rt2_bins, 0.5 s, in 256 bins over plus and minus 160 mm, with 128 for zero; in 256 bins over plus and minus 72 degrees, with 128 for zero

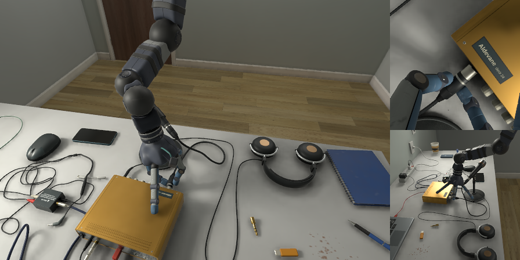R 253 -296 31, 31 4 -95, -77 -58 -27, 12, tips 0 -14 147, 114 1 130, 0 14 146, -117 0 127. Base. Camera 591 -524 570, -55 53 -65, 69 72 0

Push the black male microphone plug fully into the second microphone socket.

0 128 128 126 124 126 119 254 128 128 128 128 128 128 128 128 128 128 128 128 128 128 128
